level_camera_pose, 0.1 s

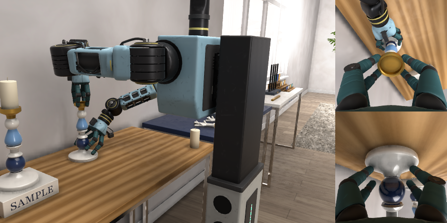R -346 442 1184, -49 71 -51, 72 0 -69, 74, tips 18 -44 131, 19 46 131, -19 43 131, -19 -43 131. L -352 242 1174, 0 100 0, 47 0 -88, 41, tips 19 28 130, 19 -29 131, -19 -28 131, -19 28 131. Base. Camera 485, 1 23 97, 100 -3 0
R414611546451571449572500431074t500500500i500500500m500500500r500500500 L412561544500600500547500412041t500500500i500500500m500500500r500500500 B500500500

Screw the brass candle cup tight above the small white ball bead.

R414612546451571449572500431071t500501501i500497500 L412561544500600500492500400026t500488497i500519495m500518495r500482495
